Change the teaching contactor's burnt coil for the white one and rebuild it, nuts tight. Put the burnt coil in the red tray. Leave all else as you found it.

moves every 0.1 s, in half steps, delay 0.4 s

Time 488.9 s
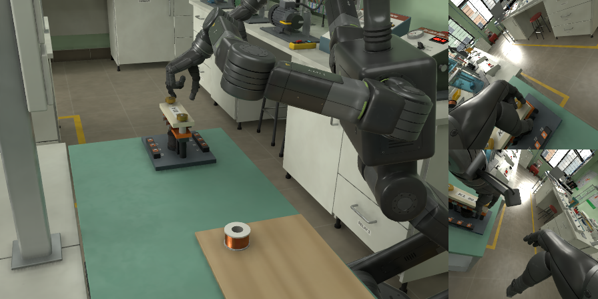C525 R504583606500600500400500500096t515488623i521606624m504606625r487607622l472604602e590535657 L471603562500600500600500493022t514481625i516431625m507456574r490460565l478461559e513564483

L512496468i498502500
L520496477i499504500e503492479
L523496488i500505500
L525498498
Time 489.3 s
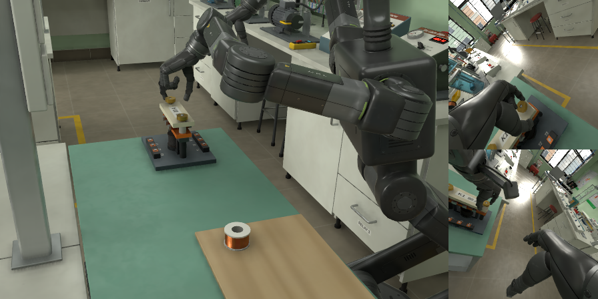C525 R504583607500600500400500500096t515488623i521606624m504606625r487607622l472604602e589535657 L468604558500600500600500493028t514481625i515420626m507456574r490460566l478461559e512565478

L524498505i501505499
L524498513i502507499
L520498523i502508499
L515498532
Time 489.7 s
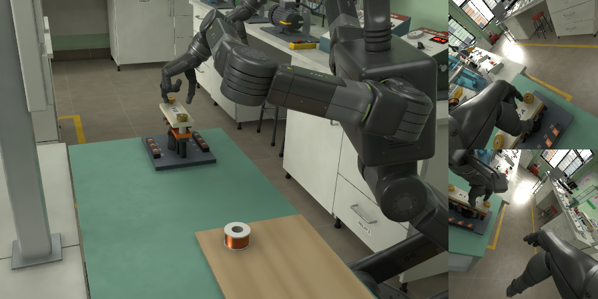C525 R504583606500600500400500500096t515488623i521606624m504606625r487607622l472604602e590535657 L471603554499600500600501493027t514481625i513422626m507456574r490460566l478461559e513564475

L507498541i502506500
L494498537i501500500
L484498521i501498501
L481498507i500496501
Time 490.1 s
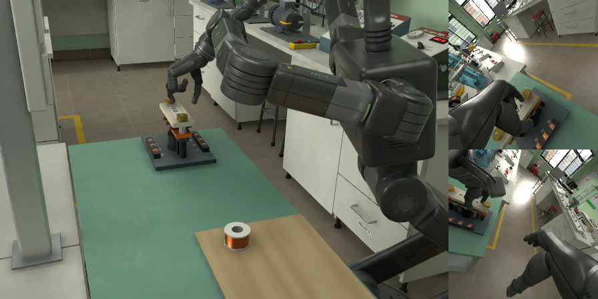C525 R504583605500600500400500500096t515488623i521606624m504606625r487607622l472604602e589536657 L474603555500600499600500496024t514481625i514427625m507456574r490460566l478461559e513563477

L480496496i499496501
L479496490i499495500
L479498482i498493500
L481498473i498493500
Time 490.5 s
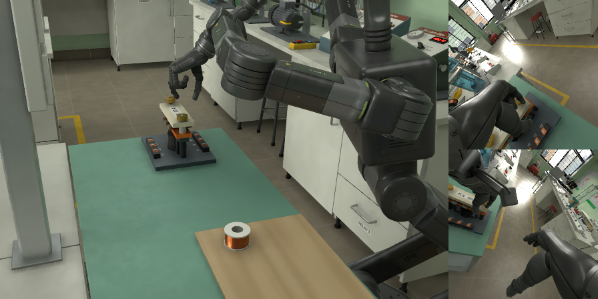C525 R504583607500600500400500500096t515488623i521606624m504606625r487607622l472604602e590535657 L473603562500600499600500493023t514481625i516430625m507456574r490460566l478461559e513564483

L489498464i497494501
L500498463i497498500e501494474
L512496468i498502500
L518496479i500504500
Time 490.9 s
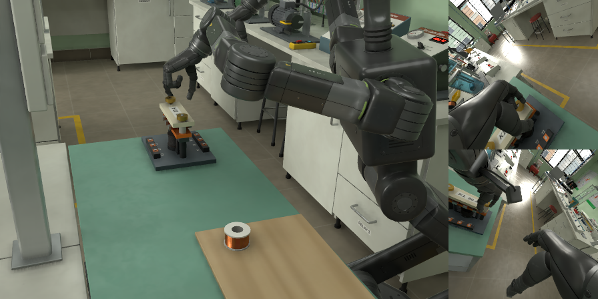C525 R504583607500600500400500500096t515488623i521606624m504606625r487607622l472604602e590535657 L469603562500600500600500492024t515481625i517427625m507456574r490460566l478461559e512565481

L518498489i501504500
L511498496i501505500
Li501505499
Li501506499
